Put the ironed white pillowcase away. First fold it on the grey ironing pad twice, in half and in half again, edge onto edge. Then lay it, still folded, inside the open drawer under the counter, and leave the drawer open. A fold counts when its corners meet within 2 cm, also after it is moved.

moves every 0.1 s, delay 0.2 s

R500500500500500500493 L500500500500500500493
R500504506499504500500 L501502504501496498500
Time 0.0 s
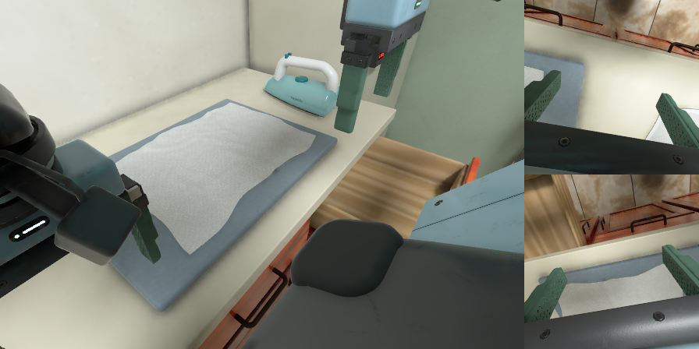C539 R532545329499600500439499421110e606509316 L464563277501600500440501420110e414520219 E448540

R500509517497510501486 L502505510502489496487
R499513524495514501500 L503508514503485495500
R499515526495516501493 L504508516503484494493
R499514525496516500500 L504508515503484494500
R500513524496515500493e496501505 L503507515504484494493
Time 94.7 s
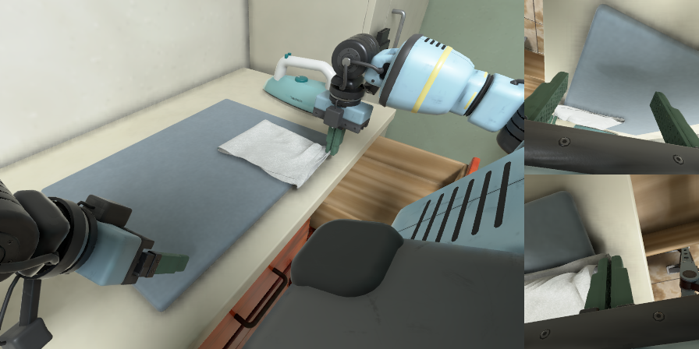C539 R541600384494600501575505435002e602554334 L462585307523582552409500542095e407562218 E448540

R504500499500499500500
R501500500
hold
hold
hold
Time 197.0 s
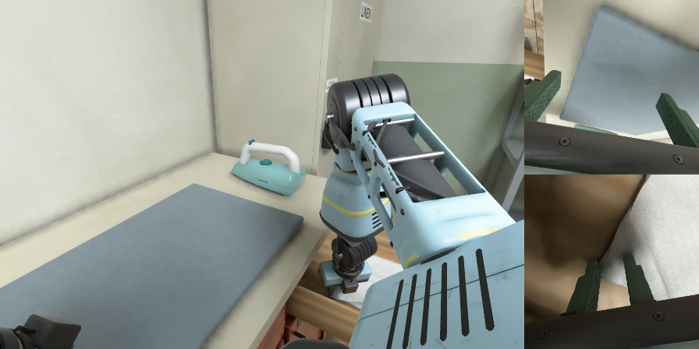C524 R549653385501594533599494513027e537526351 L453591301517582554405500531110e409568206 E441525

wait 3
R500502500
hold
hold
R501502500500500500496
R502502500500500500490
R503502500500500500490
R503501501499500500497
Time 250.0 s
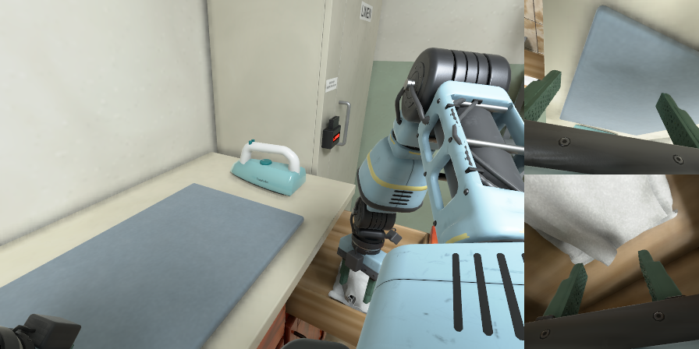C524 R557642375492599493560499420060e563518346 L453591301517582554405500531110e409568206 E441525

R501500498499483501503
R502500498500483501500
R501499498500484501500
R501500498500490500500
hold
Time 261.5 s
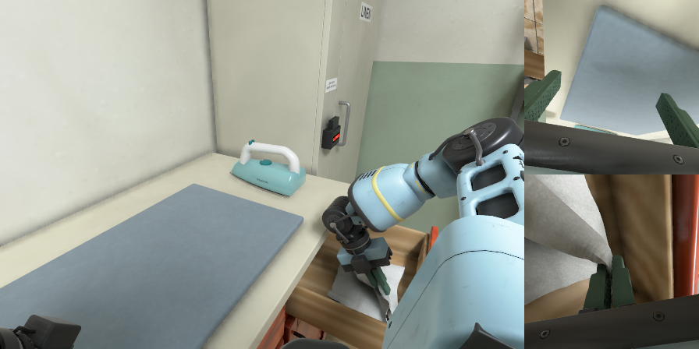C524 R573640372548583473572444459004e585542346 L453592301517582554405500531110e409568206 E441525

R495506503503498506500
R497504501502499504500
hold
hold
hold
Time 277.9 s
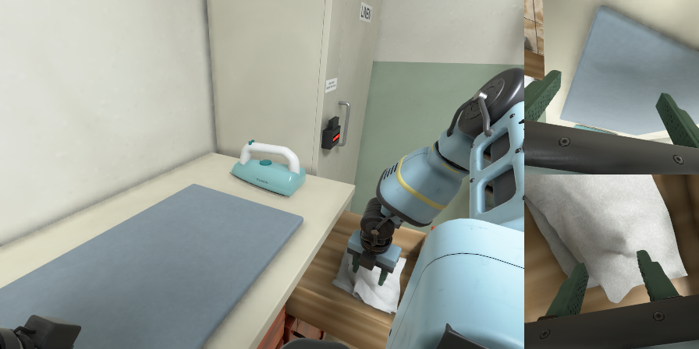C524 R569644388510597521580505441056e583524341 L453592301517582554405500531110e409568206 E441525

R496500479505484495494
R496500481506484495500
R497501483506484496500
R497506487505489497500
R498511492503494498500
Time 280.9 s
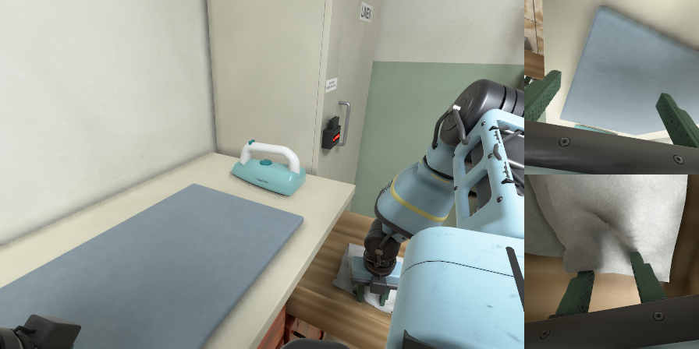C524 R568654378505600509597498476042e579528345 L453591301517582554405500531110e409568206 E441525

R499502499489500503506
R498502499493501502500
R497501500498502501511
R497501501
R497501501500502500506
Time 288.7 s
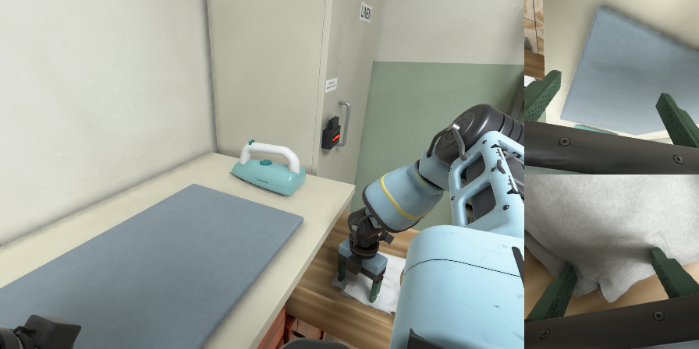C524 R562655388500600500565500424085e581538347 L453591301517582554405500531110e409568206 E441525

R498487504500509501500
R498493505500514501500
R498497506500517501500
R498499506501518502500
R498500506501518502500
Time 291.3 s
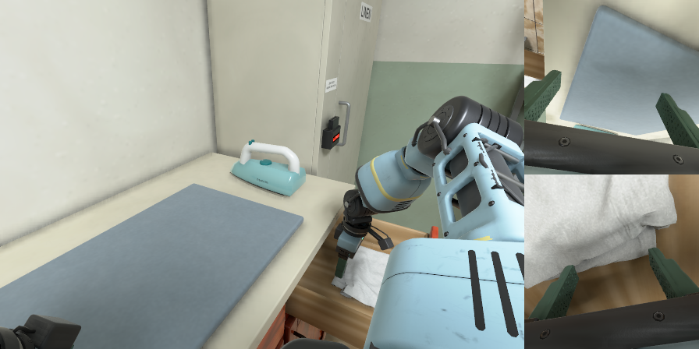C524 R558647403493599507444502417082e575535349 L453591301517582554405500531110e409568206 E441525

R500512500499502499500
R501509500
R501506500
R500505500
R500505500500501500504
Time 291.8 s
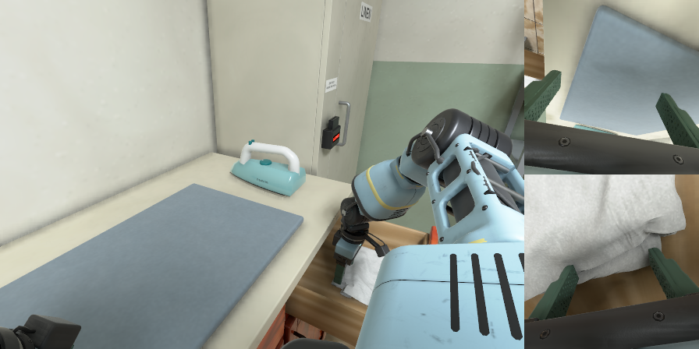C524 R558653403495600506441502419082e574540350 L453591301517582554405500531110e409568206 E441525

R500503501
R501502501500500500508
R502502502
R502502501500500500503
R502501501
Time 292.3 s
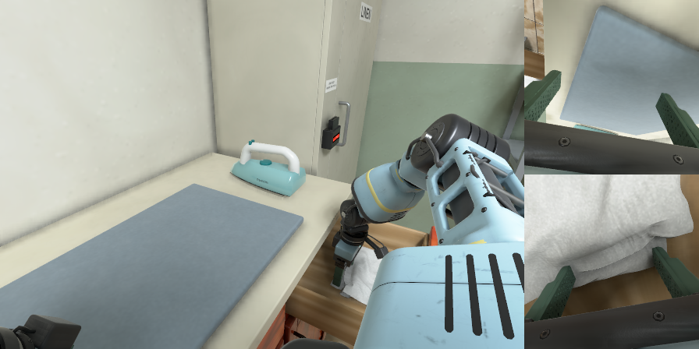C524 R558655403495600506441502419089e575542350 L453591301517582554405500531110e409568206 E441525

R502501501500500500504
R502501502
R502501502
hold
hold
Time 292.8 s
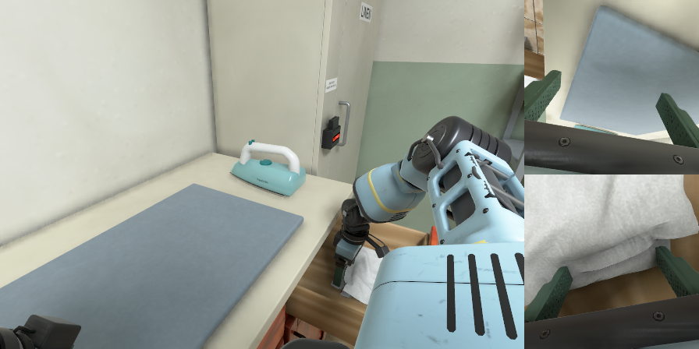C524 R559655404494600506441501420096e575543350 L453591301517582554405500531110e409568206 E441525

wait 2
R500502500500500500503
R501502501
R502502502500500500505
hold
R501502501500500500503
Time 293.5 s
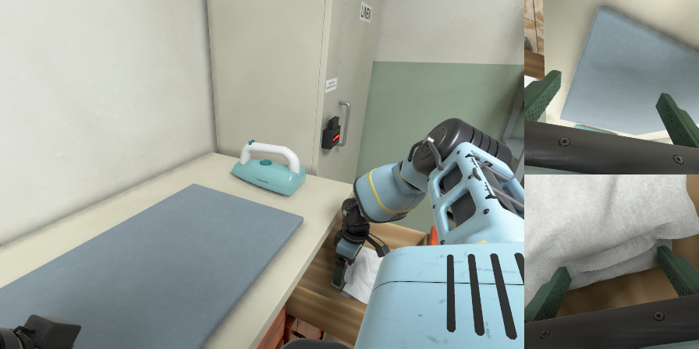C524 R559655405494600506441501419102e576543350 L453591301517582554405500531110e409568206 E441525

hold
R502501502500500500503
hold
R501501502
hold
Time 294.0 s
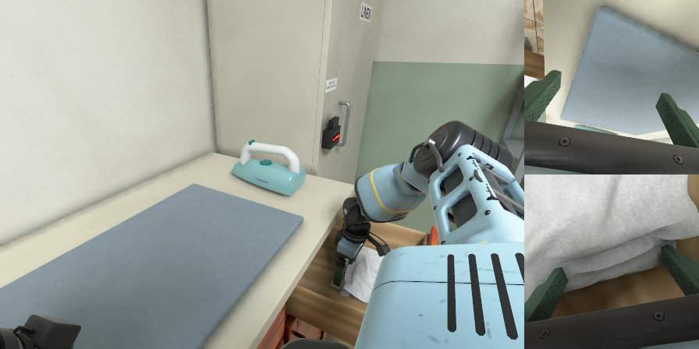C524 R560655405494600505441500420108e576544350 L453591301517582554405500531110e409568206 E441525

hold
hold
R501491499502500501500
R503482498503499502494
R502480497503496502500
R501486495502492502490
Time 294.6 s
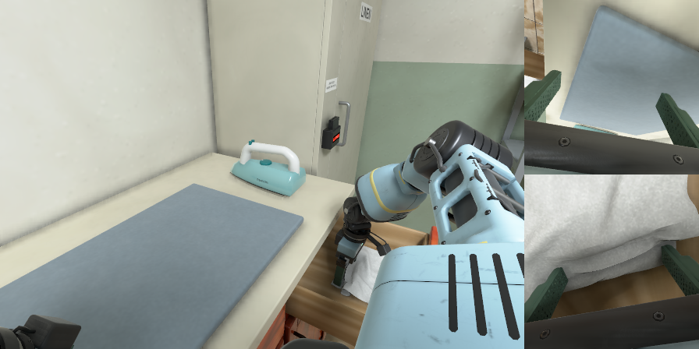C524 R560654405493600506441500419108e576543350 L453591301517582554405500531110e409568206 E441525

R499492495502488501500
R498497495502484499491
R497499494501482498500
R497500493501483499492
R497501492502483499500
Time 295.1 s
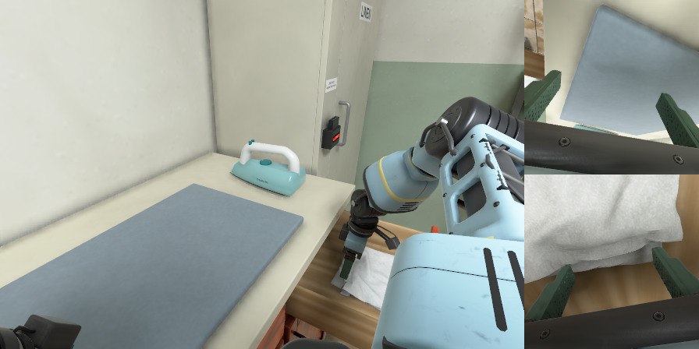C524 R560647403490599509456503410087e577535348 L453591301517582554405500531110e408568206 E441525

R497501493502482499491
R497500493502482499500
R498500493502483498492
R497500493502483498500
R497500494501483499492
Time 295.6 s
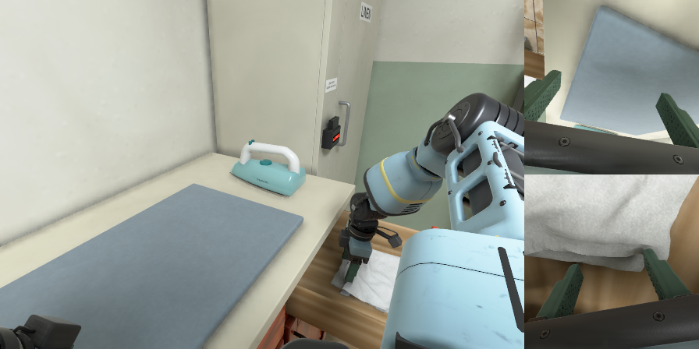C524 R558647399489599509488507401070e579533346 L453591301517582554405500531110e409568206 E441525

R497500493501483499500
R497500493502482499491
R497500493502482499500
R497500493502483499492
R497501493502483499500
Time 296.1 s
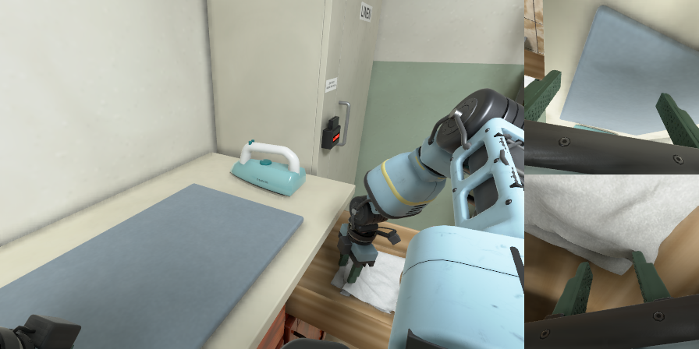C524 R557647395488599509520511403045e580532345 L453591301517582554405500531110e409568206 E441525

R497500494502483498491
R497500493501482498500e504500498
R497500493501482499492e506501497
R497501493502483499500e504500498
R497501493502483499491
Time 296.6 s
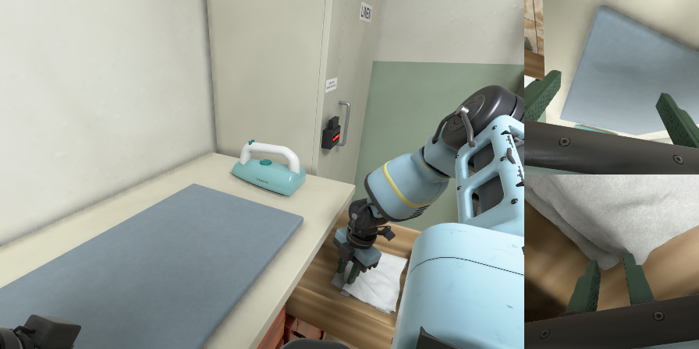C524 R555647391488599508551513415028e582531344 L453591301517582554405500531110e409568206 E441525

R497500493502483499500
R497500493502483499496
R497500493502483498500
R497500494501483498500
R498500496501489499500
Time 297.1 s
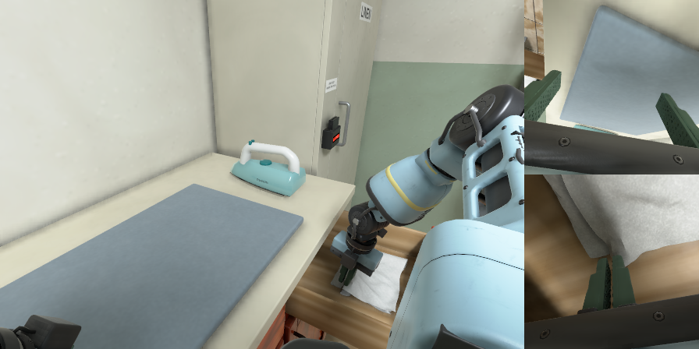C524 R553647388487599508576515436004e583531343 L453592301517582554405500531110e409568206 E441525

hold
hold
hold
R499500501498507502504
R499500502497514504506
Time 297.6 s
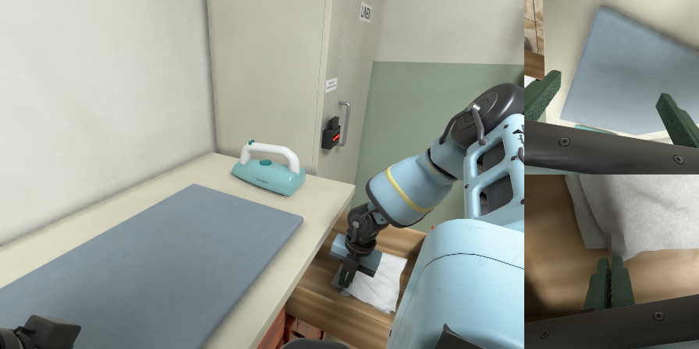C524 R552647386487599508585515450004e583530343 L453592301517582554405500531110e409568206 E441525

R499500503497517505500
R498500502497517505503
R498500502497517505500
R498500502497516505504
R498500503497516505500
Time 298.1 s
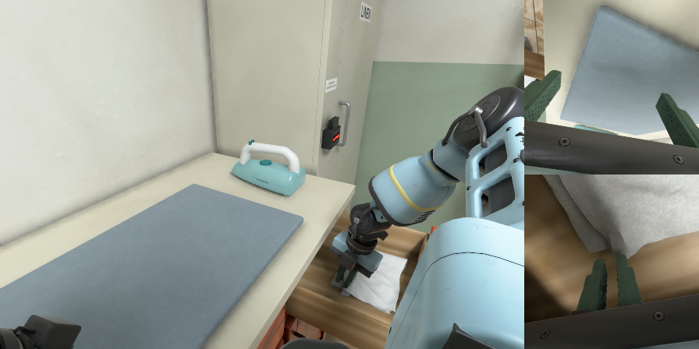C524 R552647387482598507568517429013e584531343 L453592301517582554405500531110e409568206 E441525

R499500503497516505503
R499500502497516505500
R498499502497517505503
R498499503497517505500
R499500503497516504504
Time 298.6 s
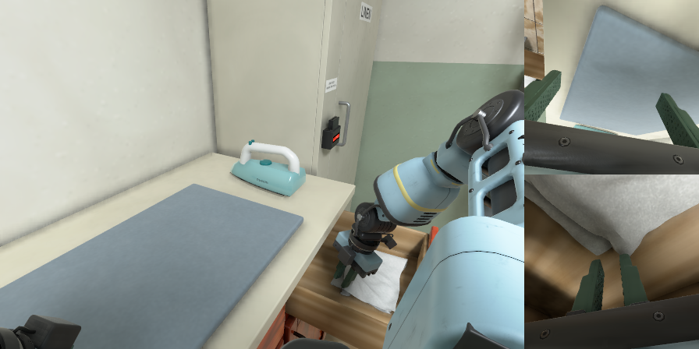C524 R551647388475597507542518411023e586532342 L453592301517582554405500531110e409568206 E441525

R499500503497516504500
R498500503497516505503
R499500503497516505500
R499501502497515505500
R499504501497509503500
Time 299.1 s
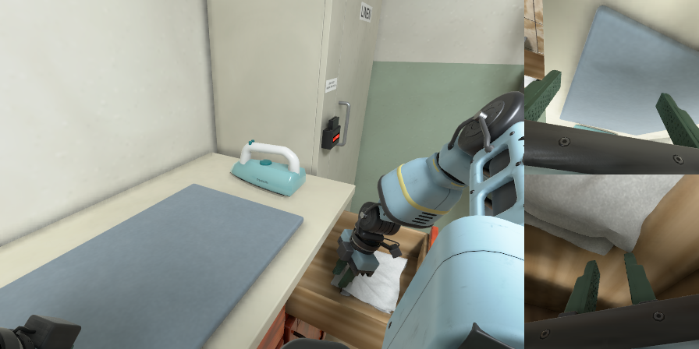C524 R550647390470595510511514402030e586533342 L453592301517582554405500531110e409568206 E441525

R500508501496501501503
R501509500495494500500e502515503
R501508499495490500500e503516502
R502507498495488499500
R502507498496488499500
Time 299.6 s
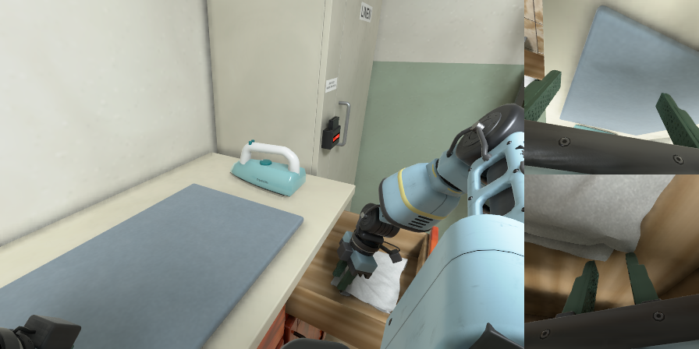C524 R550650390467594505506507400033e587537343 L453592301517582554405500531110e409568206 E441525

R502507498497492499500
R501506499498496500503
R501505499498497500500
R500504500498497500496
R500503501499499499500
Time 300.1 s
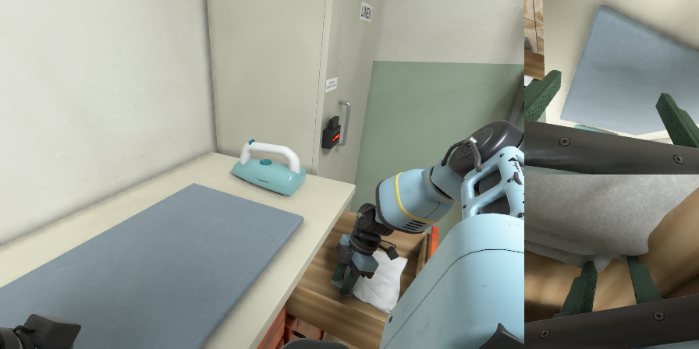C524 R551653389468595494521501402036e587543344 L453591301517582554405500531110e409568206 E441525

R500502501499501499495
R499501502500503500500
R499501503500503500497
R499501503500502500500
R499501502500502500495
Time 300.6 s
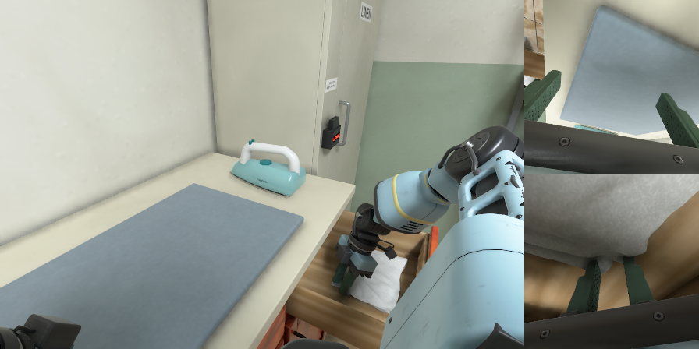C524 R551654390468595492520499402024e587545345 L453591301517582554405500531110e409568206 E441525

R499501503500503500500
hold
hold
R499501501
hold
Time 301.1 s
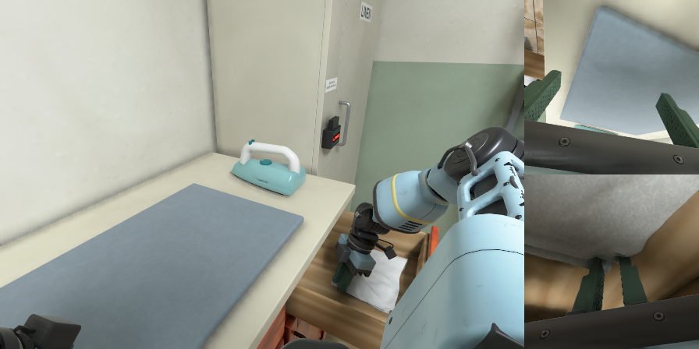C524 R551654391469595493517498401019e586546345 L453591301517582554405500531110e409568206 E441525

hold
R500495500503501501500
R500489500506501501500
R501484500508500501500
R502482500508500501500
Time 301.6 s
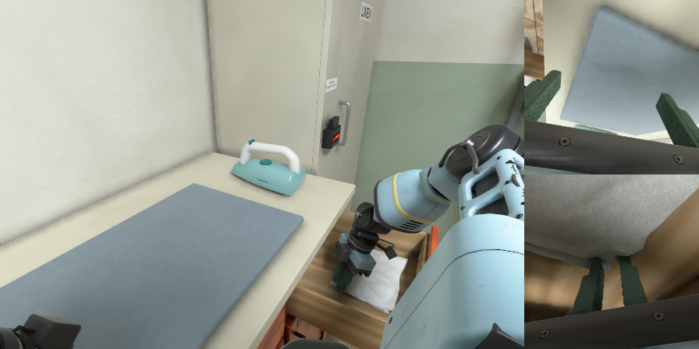C524 R551653391468595496516501401019e587545345 L453591301517582554405500531110e409568206 E441525

R505480502509500502500
R507481503509500502500
R505487502
R502496500502500500500
hold
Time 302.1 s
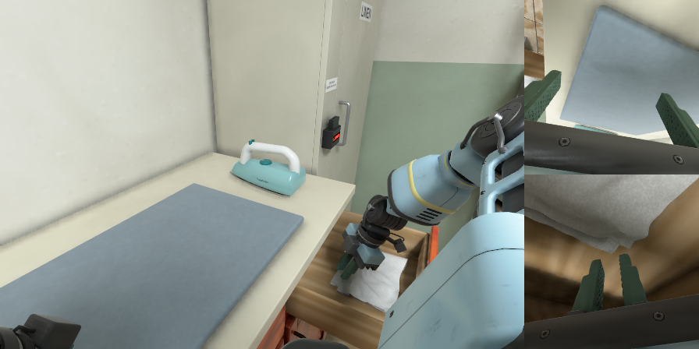C524 R553643392465593511516517403019e590533340 L453591301517582554405500531110e409568206 E441525

hold
R501501504498506500512
R502502508497513499522
R502504509496516498500
R501504509496516499511
